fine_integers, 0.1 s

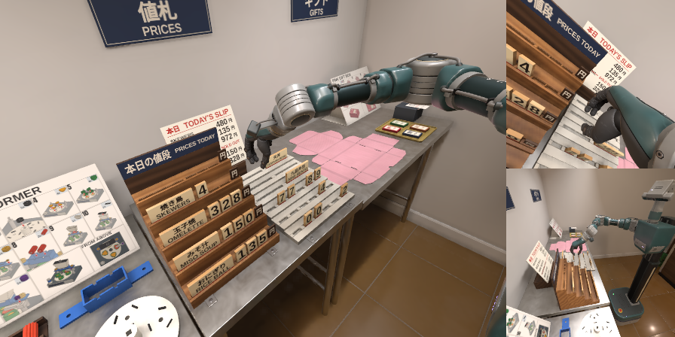R 611 -60 172, 10 0 -99, 99 1 10, 22, tips 15 28 124, 24 65 125, 7 65 125, -10 40 66, -22 39 59. Base. Camera 152 292 519, 68 -49 -54, -63 -77 -9
61052,-5954,17151,21549,21804,1138,2176,1503,2818,12414,2370,6480,12523,683,6509,12499,-1000,4045,6551,-2155,3872,5916,0,0,0

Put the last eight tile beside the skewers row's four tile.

60164,-10904,14693,21618,21680,1248,2181,1515,2794,12418,2368,6488,12522,681,6516,12496,-1004,4050,6501,-2127,3874,5917,11,-13,-5
